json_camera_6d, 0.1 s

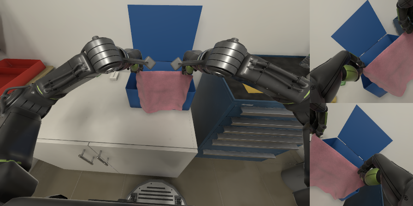R 125 -122 480, -3 36 93, -11 -93 36, 0, tips 13 51 120, 19 54 125, 3 56 125, -12 50 122, -27 53 109. L -70 -130 488, 6 37 93, -20 92 -35, 0, tips 14 -55 118, 24 -57 126, 4 -50 123, -13 -49 122, -28 -51 110. Base. Head 3 49. Camera 582, 0 -66 -75
{"right": {"position": [0.125, -0.122, 0.480], "rotation": [-0.993, 0.094, -0.065, -0.111, -0.927, 0.359], "gripper": 0.000, "thumb": [0.013, 0.051, 0.120], "index": [0.019, 0.054, 0.125], "middle": [0.003, 0.056, 0.125], "ring": [-0.012, 0.050, 0.122], "little": [-0.027, 0.053, 0.109]}, "left": {"position": [-0.070, -0.130, 0.488], "rotation": [0.979, 0.162, -0.127, -0.197, 0.916, -0.350], "gripper": 0.000, "thumb": [0.014, -0.055, 0.118], "index": [0.024, -0.057, 0.126], "middle": [0.004, -0.050, 0.123], "ring": [-0.013, -0.049, 0.122], "little": [-0.028, -0.051, 0.110]}, "base": [0.000, 0.000, 0.000], "head": [0.049, 0.850]}

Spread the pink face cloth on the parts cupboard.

{"right": {"position": [0.126, -0.122, 0.481], "rotation": [-0.994, 0.091, -0.062, -0.108, -0.927, 0.360], "gripper": 0.000, "thumb": [0.019, 0.071, 0.108], "index": [0.020, 0.038, 0.117], "middle": [0.004, 0.047, 0.121], "ring": [-0.012, 0.050, 0.122], "little": [-0.027, 0.053, 0.109]}, "left": {"position": [-0.071, -0.130, 0.489], "rotation": [0.979, 0.161, -0.126, -0.196, 0.916, -0.351], "gripper": 0.000, "thumb": [0.019, -0.071, 0.108], "index": [0.020, -0.037, 0.117], "middle": [0.004, -0.046, 0.121], "ring": [-0.013, -0.049, 0.122], "little": [-0.027, -0.052, 0.110]}, "base": [0.000, 0.000, 0.000], "head": [0.048, 0.850]}
